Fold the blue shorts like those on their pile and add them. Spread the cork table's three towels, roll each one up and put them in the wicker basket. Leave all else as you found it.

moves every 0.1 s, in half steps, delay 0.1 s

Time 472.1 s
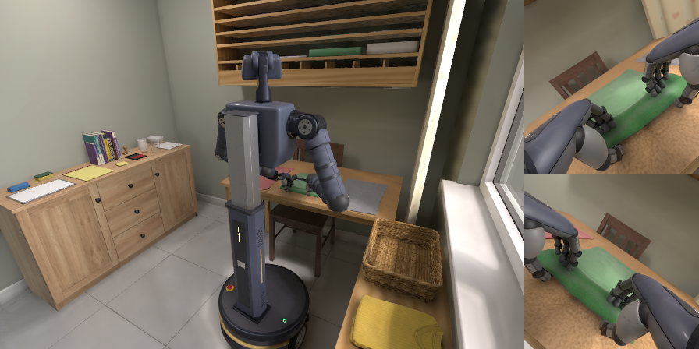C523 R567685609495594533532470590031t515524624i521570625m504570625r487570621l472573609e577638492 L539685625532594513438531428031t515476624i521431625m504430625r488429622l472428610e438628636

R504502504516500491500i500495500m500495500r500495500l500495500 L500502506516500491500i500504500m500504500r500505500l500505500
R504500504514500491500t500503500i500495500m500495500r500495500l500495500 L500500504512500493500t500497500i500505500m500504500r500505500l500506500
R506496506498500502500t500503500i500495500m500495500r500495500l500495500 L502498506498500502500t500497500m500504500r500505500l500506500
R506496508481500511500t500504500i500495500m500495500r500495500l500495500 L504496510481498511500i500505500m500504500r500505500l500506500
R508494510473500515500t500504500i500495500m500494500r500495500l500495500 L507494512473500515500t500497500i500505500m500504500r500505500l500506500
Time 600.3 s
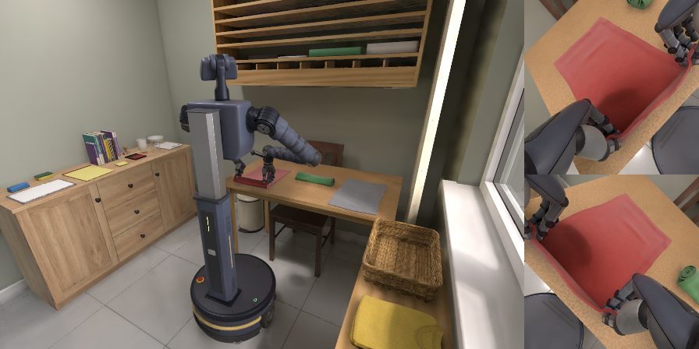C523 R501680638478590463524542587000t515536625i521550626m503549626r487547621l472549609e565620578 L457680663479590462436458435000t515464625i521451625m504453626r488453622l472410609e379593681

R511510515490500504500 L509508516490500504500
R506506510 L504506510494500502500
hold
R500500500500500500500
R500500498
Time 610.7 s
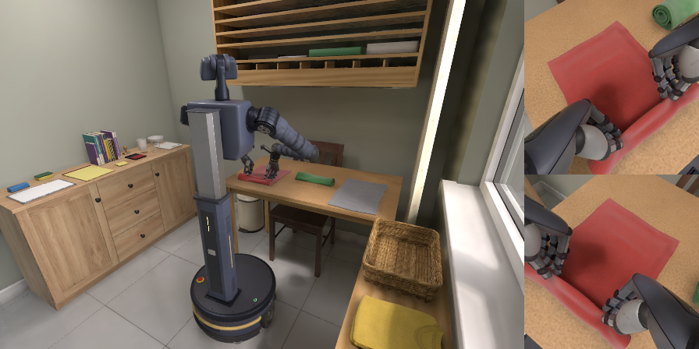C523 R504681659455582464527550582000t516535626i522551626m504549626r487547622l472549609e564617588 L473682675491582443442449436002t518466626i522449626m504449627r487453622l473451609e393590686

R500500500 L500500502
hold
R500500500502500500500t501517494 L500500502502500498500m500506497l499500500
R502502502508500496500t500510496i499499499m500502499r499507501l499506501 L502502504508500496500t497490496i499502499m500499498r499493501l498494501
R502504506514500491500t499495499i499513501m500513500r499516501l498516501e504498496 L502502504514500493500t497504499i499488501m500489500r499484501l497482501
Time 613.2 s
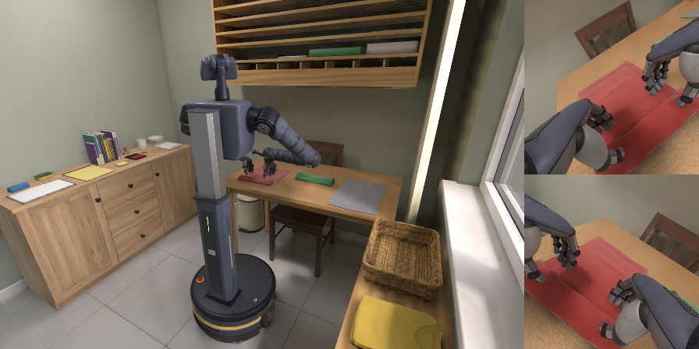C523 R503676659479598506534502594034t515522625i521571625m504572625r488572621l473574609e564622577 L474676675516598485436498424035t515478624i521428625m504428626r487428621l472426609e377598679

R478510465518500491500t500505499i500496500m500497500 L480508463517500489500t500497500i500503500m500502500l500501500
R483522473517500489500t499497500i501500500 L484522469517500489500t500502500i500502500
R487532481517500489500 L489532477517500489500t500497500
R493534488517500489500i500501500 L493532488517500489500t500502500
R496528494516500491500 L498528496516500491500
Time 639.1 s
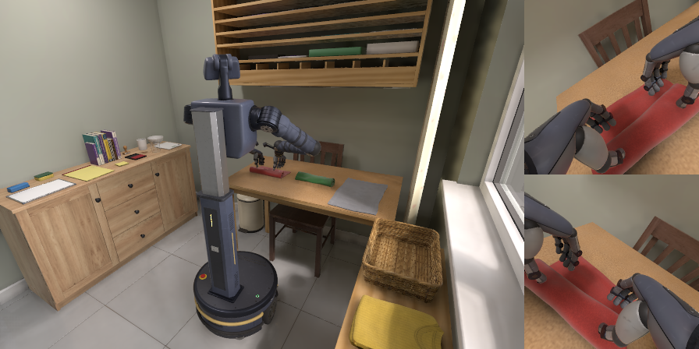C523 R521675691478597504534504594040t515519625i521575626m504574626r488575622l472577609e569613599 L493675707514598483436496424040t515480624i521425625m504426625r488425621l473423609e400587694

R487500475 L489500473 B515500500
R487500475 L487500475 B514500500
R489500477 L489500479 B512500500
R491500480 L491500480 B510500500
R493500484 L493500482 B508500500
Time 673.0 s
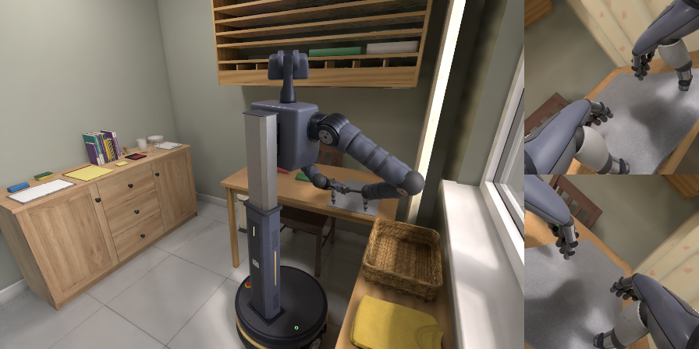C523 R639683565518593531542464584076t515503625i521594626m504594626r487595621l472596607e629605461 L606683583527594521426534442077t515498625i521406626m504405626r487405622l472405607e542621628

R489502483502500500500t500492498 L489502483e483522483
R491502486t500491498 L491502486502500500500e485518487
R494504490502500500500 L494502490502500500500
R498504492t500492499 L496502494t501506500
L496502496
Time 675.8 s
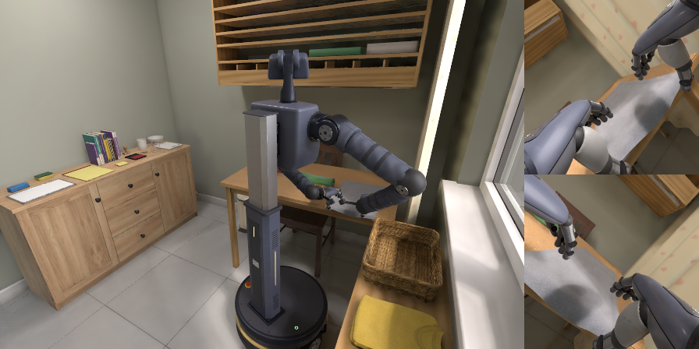C523 R629681547525586544539450577080t515499625i521594626m504594626r487595621l472596607e622599449 L596682566534588534429547448080t515501625i521406626m504405626r487405622l472405607e529638609

hold
hold
R500514502 L500514502e486508495
R500528504498500500500 L502528504498500500500e471516487
R502532504496500502500 L502532504496500502500e465518488
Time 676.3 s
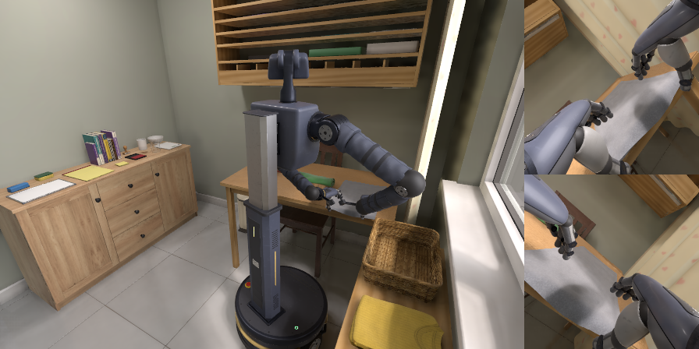C523 R629684548525587543539450577080t515499625i521594626m504594626r487595621l472596607e622600449 L596684566533588534429547448080t515501625i521406626m504405626r487405622l472405607e527639609

R504528506496500502500 L504528506496500502500e469514490
R507524514 L507524514e482508497
R509518518 L509518520498500500500
R511510521 L511510521
R513504521 L513504521
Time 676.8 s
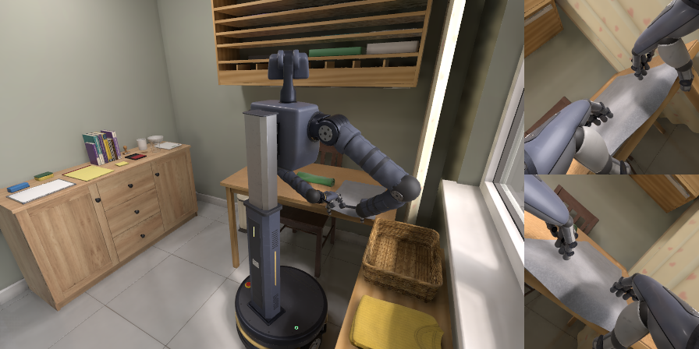C523 R631690551524588542539452578080t515499625i521594626m504594626r487595621l472596607e621606453 L598691570532589531428545447080t515501625i521406626m504405626r487405622l472405607e521641608

R511496519 L511496517502500498500
R509488514502500498500 L507490514504500498500
R504480506 L502482508
R500476502 L500476504
R500476502 L500476500498500500500
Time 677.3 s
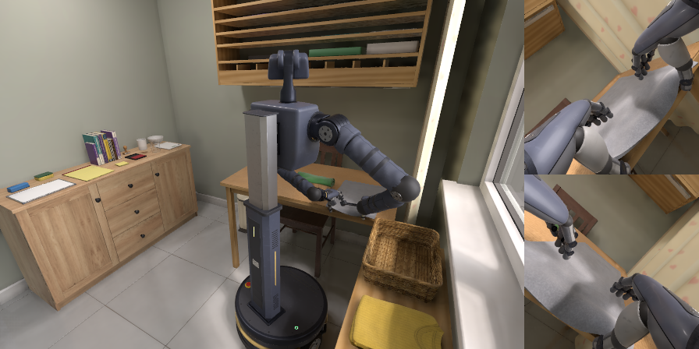C523 R633687555525587542539451578080t515499625i521594626m504594626r487595621l472596607e622607454 L600688573533588533429546448080t515501625i521406626m504405626r487405622l472405607e522641610

R502478502496500502500 L500478502496500502500
R506480506490500506500 L504482506492500506500e505492516
R507484512486500509500 L507484512486500509500e505490522
R509488516484500509500 L509486516484500509500
R509490516484500509500 L509490518484500509500
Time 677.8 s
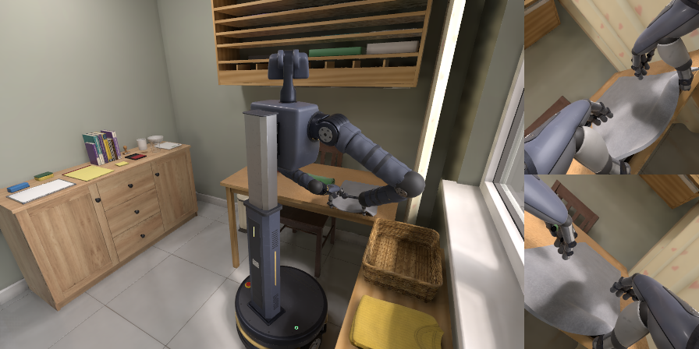C523 R634682556521591536541459581080t515499625i521594626m504594626r487595621l472596607e624603454 L601683575529592526426538444080t515501625i521406626m504405626r487405622l472405607e522639614

R503492510 L506492510490500504500
R500496504
hold
hold
hold
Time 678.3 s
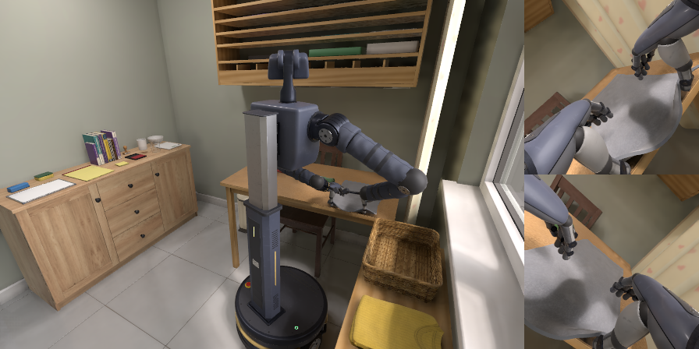C523 R635681558518594531542465583080t515499625i521594626m504594626r487595621l472596607e627601456 L602682576526594520425533442080t515501625i521406626m504405626r487405622l472405607e522638617

hold
hold
R498502496498500502500t500503500i500497500m500496500r500494500l500496502 L498502498498500500500t500496500i500504500m500504500r500504499l500505502
R498504494496500502500 L494504498496500502500
R498504496494498502500t500503500i500497500m500495500r500494500l500496502 L494504498496500502500i500504500m500505500r500504500l500505502
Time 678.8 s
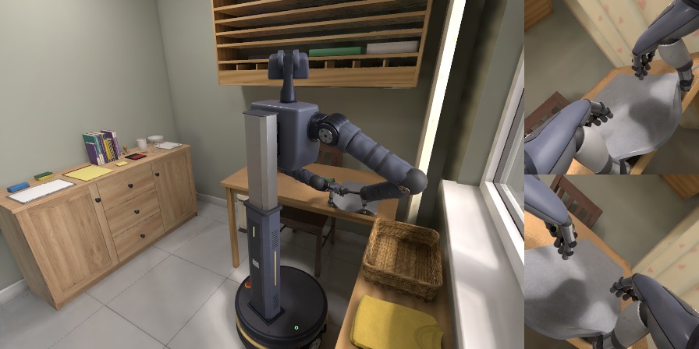C523 R635682557517594530543466584076t515501625i521593626m504592626r487592621l472594608e627601456 L601682576526595520425532442076t515499625i521408626m504407626r488408622l472408608e522638617

R498502498t500503500i500497500m500495500r500494500l500496501 L496502498496500502500t500497500i500504500m500505500r500505500l500505501
R498502498496500502500t500503500i500497500m500495500r500494500l500495501 L498502498494500502500t500497500i500504500m500505500r500505500l500504500
R498502496494500504500t500503500i500497500m500495500r500495500l500496500 L496502498494500502500t500497500i500504500m500505500r500505500l500503500
R498502496t500503500i500497500m500495500r500495500l499500499 L496502498496500504500t500497500i500504500m500505500r500505500l500503499
R498502496496500502500t500503500i500497500m500495500r500495500l499502499 L496502498496500504500t500496500i500504500m500505500r500505500l500504500
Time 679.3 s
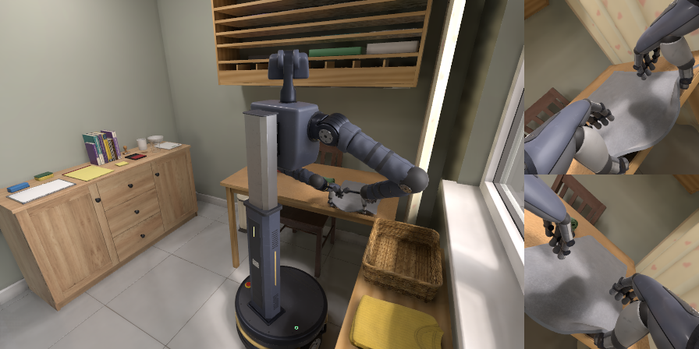C523 R634683556514596525543471586066t515505625i521588626m504584626r487583621l473583611e628600456 L600683575523596515425528440065t515494625i521414626m504415626r488415621l472415609e520638617

R498502496494500502500t500503500i500497500m500495500r500495500l499503498 L496502498496500502500i500505500m500505500r500505500l500504500
Rt500503500i500496500m500494500r500495500l499503498 L496502498496500502500t500496500i500504500m500506500r500505500l500505500
R498502496496500502500t500504500i500496500m500494500r500495500l499504498 L496502498494500502500t500496500i500505500m500506500r500505500
R498502496494500504500i500496500m500494500r500495500l499508498 L496502498494500502500t500496500i500505500m500506500r500505500l500504500
R498502496t500504500i500496500m500494500r500496500 L496502498496500502500t500496500i500505500m500506500r500505500l500505500
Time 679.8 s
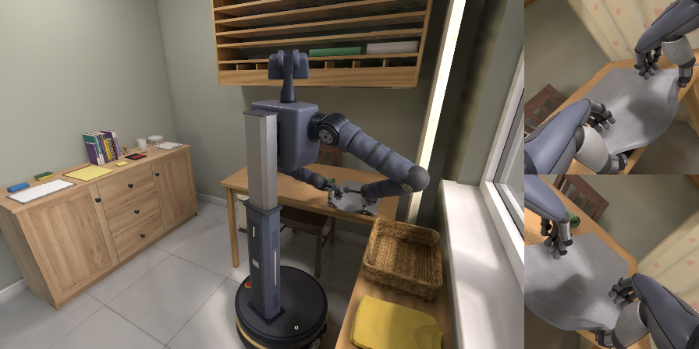C523 R634683555512597521544475587054t515510625i521582626m504576626r487575621l473583611e629599457 L599684575521597511424523439051t515489625i521421626m504424626r488423621l473422609e519639618

R498502496496500502500t500504500i500496500m500494500r500496500 L496502498496500502500t500495500i500505500m500506500r500505500l500505500
R498502496494500502500t500504500i500495500m500494500r500496500 L496502498496500502500t500495500i500506500m500506500r500505500l500505500
R500500496494500502500t500505500i500495500m500494500r500496500 L496502498496500502500t500495500i500506500m500506500r500505500l500505500
R498502496496500502500t500505500i500494500m500494500r500496500 L496502498494500502500t500495500i500506500m500506500r500505500l500505500
R498502496496500502500t500505500i500494500m500494500r500496500 L496500498494500504500t500494500i500506500m500506500r500505500l500505500
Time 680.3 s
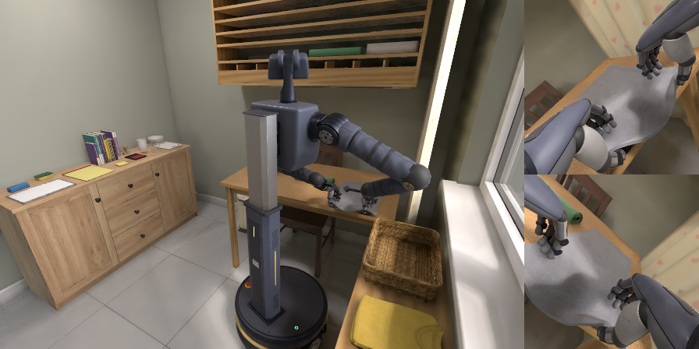C523 R633684554510598517544480588040t515516625i521575626m504566626r487568621l472590609e630598457 L598684574519598507424519438035t515482625i521430626m504433626r488431621l472430609e518639618

R498500496496500502500t500505500i500494500m500494500r500496500 L496500498496500504500t500494500i500506500m500506500r500505500l500505500
R498500496496502502500t499505500i500494500m500494500r500496500 L496500498496500502500t500494500i500506500m500506500r500505500l500505500
R498502496494500502500t499505500i500494500m500494500r500496500 L496500496496500502500t500494500i500506500m500506500r500505500l500505500
R498502496494500504500t500506500i500493500m500494500r500496500 L496500496496500502500t500494500i500506500m500506500r500505500l500505500
R498500496496500504500t500506500i500493500m500494500r500496500 L496502498496500502500t500494500i500506500m500506500r500505500l500505500
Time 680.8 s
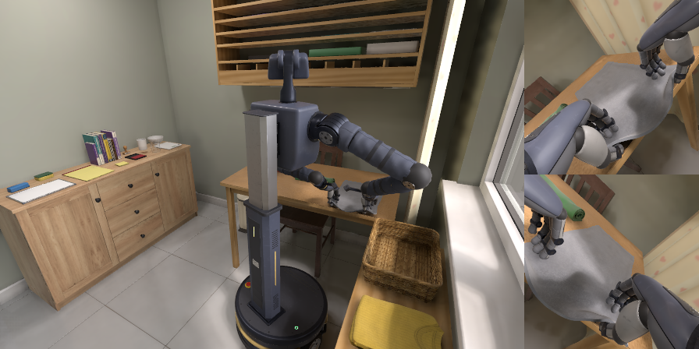C523 R633684553507599513545485588023t515523625i521566626m504557626r487562621l472590609e631597458 L597684573516599503423514438017t515473625i521439626m504443626r488439622l472438609e517639618

R498500498496500502500t500506499i500493499m500494499r500496500 L496502498494500502500t500494500i500506500m500506500r500505500l500505500
R498500498496500502500t500506499i500493499m500493499r500496500 L496500498494500502500t500494499i500507499m500506499r500505500l500505500
R498500496494500502500t500505500i500494500r500496500 L496500498496500502500t500494499i500507499m500506499r500505500l500505500
R498500496494500502500r500496500 L496500498496500502500t500494499i500506499r500505500l500506500e502496506
R498500496496500502500t500504500i500495500r500495500 L496500498496500502500t500495500i500505499r500505500l500506500
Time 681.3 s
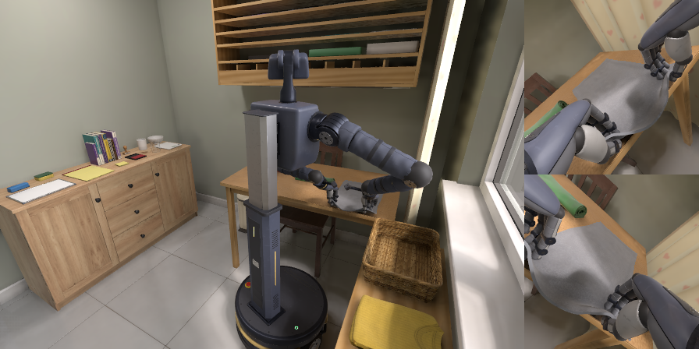C523 R632684551505600508545490589005t515532624i521555626m504548625r488556621l472590609e632596458 L595685572514599499423510437001t515466624i521449625m504451626r488447622l472446609e516639619

R498500498496500502500t500505500i500494500r500495500 L498500500496500502500t500494500r500505500
R500500500496500502500t500505500i500494499r500495500 L500500500496500502500t500494499i500503499m500503499r500504500
Rt500506500i500495499r500495500 L500498500496500502500t501488496i499507498m500505498
Rt500507500r500496500 Lt501483494i499510496m501506497
Rt500505499i500498499 Lt501482494m501506497
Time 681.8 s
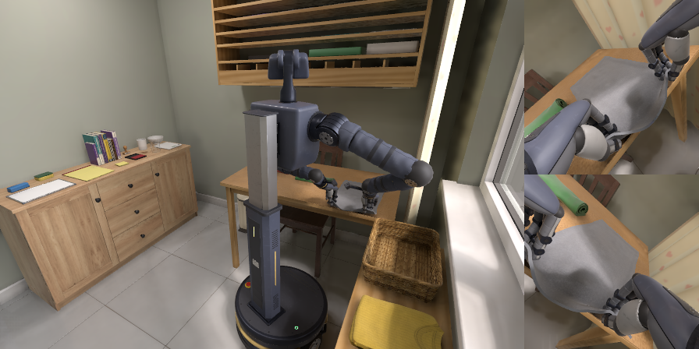C523 R632684551503600506545493589000t515535626i521551626m504549626r488549622l472590609e633595459 L595685572512599495423506437000t515465625i521450625m503452626r488453622l472451609e516638620

Rt501510497i499494498m501496499 L500500500
Rt501516495i499491497m501495498 Li498508497
Rt502520493i499490496m501494497
hold
hold
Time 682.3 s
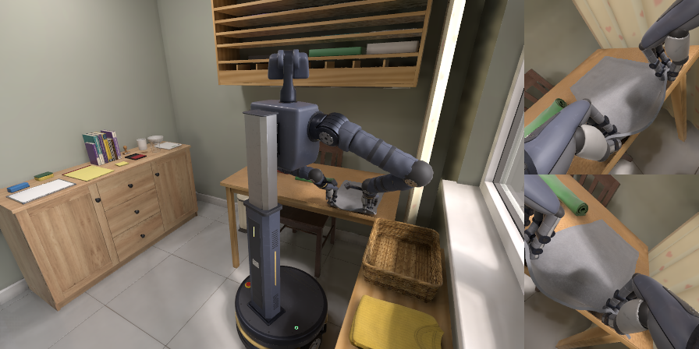C523 R632684551503600506545493589000t515536625i521550626m504548626r488547622l472590609e633595459 L595685572512599495423506437000t515464625i520451625m504452626r488453622l472451609e516638620

Lt502482494
R500496502496500502500 L500496502498500502500
R504488504490500506500 L500490504490500504500
R506484506484500509500 L500484508484500509500
R508484508482500509500 L503484512483500511500
R509486512483500511500 L505486514482500509500
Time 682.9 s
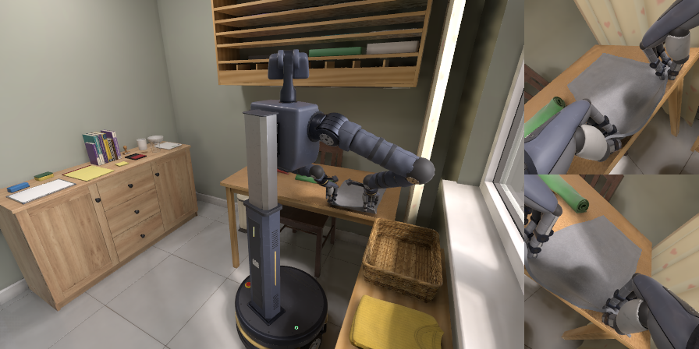C523 R633682552499600498545503589000t515536625i521550626m504548626r488547622l472590609e635594461 L595682573507599487422497437000t515464625i520451625m504452626r488453622l472451609e516638622

R509488512483500511500 L505488516482500509500
R511490515482500509500 L507490516483500511500
R511492517481500511500 L509492520483500511500
R511494517481500511500 L509496522483500511500
R511498517481500511500 L509500520481500511500
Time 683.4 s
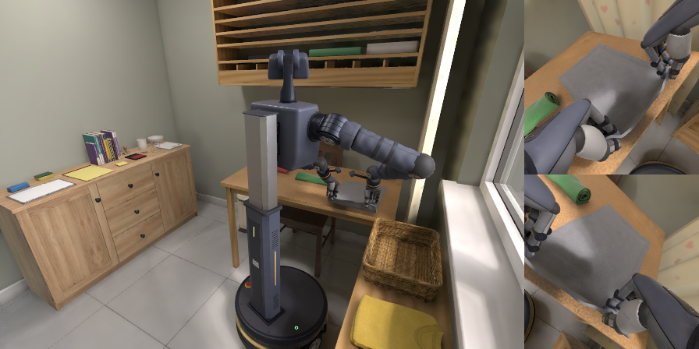C523 R635679555488597481544522587000t515536625i521550625m504548626r488547622l472590609e640593469 L597679577498596471424480439000t515465625i520451625m504452626r488453622l472451609e516636626

R513502517481500511500 L509502520481500511500e503488520
R513504519481500511500 L509504520481500511500
R511506519481500511500 L509506520481500511500
R511508517482500509500e512502547 L509508518483500511500
R511508515484500507500 L509510518484500509500
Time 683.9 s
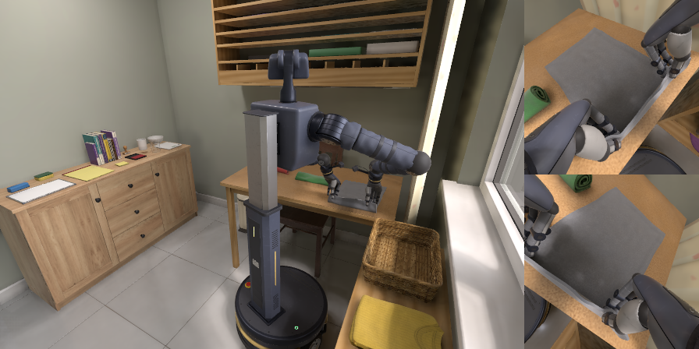C523 R638680559478591464541542581000t515536625i521550625m504548626r488547622l472590609e644594481 L599680581488588454427461444000t515464625i520451625m504452626r488453622l472451609e516633630

R511510515488500507500 L509510516488500507500
R509508514490500504500 L507508514492500504500
R504504506 L504504508
L500502502498500500500
R500500498
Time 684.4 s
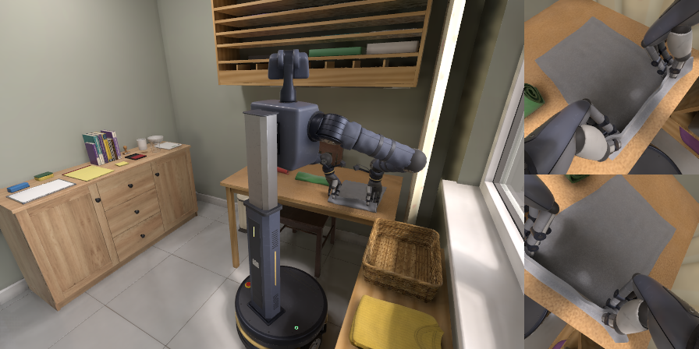C523 R639682562475586456539551577000t515536625i521550625m504548626r488547622l472590609e646596491 L601682584484583447429453448000t515464625i520451625m504452626r488453622l472451609e517632632

hold
hold
hold
R500500502502500500500 L500500502502500500500
R502500506510500496500t501515495i499494498m500498499r499503501l500499500 L504500506510500496500t502486495i500505498m500502498r499497500l499497500
